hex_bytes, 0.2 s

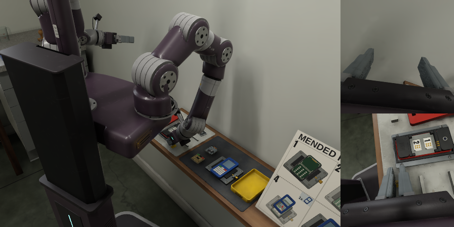R 1 798 938, -39 78 49, 78 -1 63, 12. L -213 471 1281, 75 29 60, 66 -26 -70, 94. Base. Camera 821, 0 57 82, 100 0 0

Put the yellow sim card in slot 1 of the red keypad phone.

7D48028288087FA828DF3800800800800800800000800800800
